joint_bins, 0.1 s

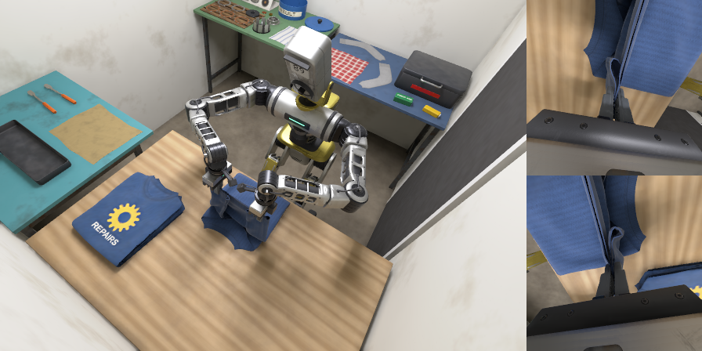R joints 91 27 -78 87 88 -101 -30, 492 -106 930, 4 0 -100, 100 -1 4, 4. L joints 92 25 -80 85 89 -100 -30, 493 92 931, 5 0 -100, -100 0 -5, 5. Torso joints 315. Base. Camera 936 308 1841, -53 -28 -80, -55 83 8

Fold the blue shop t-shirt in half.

125 124 127 116 129 127 121 0 124 124 127 116 130 128 121 16 128 128 128 128
